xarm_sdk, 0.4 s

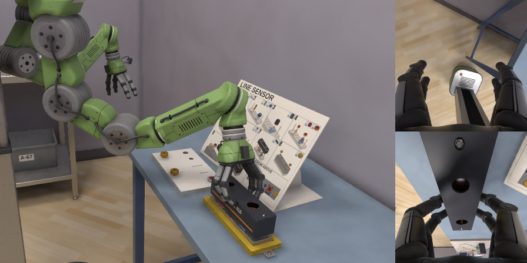R 437 -541 78, -1 -37 -93, 100 -4 0, 51, tips 19 -33 146, 18 34 146, -18 34 146, -18 -33 146. L 406 336 107, 19 -10 -98, 28 -95 15, 126, tips 18 74 147, 18 -74 147, -18 -74 147, -18 74 147. Base. Camera -91 -1220 598, 46 80 -38, 88 -47 6
right.set_servo_cartesian([437.3, -541.2, 78.0, 179.8, 21.9, 87.8])
right.set_gripper_position(347)
right.move_thumb(18.9, -33.0, 146.2)
right.move_index(18.4, 34.4, 146.2)
right.move_middle(-18.4, 34.4, 146.3)
right.move_ring(-18.4, -33.2, 146.0)
left.set_servo_cartesian([406.2, 336.3, 106.7, 171.2, -8.8, 17.9])
left.set_gripper_position(850)
left.move_thumb(18.4, 74.0, 146.6)
left.move_index(18.4, -74.1, 146.5)
left.move_middle(-18.4, -74.1, 146.5)
left.move_ring(-18.4, 74.1, 146.5)
base.move(0.0, 0.0, 0.0)

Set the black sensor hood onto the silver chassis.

right.set_servo_cartesian([437.8, -540.9, 75.2, 179.7, 21.9, 87.8])
right.set_gripper_position(248)
right.move_thumb(18.8, -6.8, 137.8)
right.move_index(18.4, -2.5, 132.6)
right.move_middle(-18.4, -3.4, 132.7)
right.move_ring(-18.4, 2.3, 132.8)
left.set_servo_cartesian([406.0, 336.5, 106.8, 171.2, -8.7, 18.0])
base.move(0.0, 0.1, 0.0)
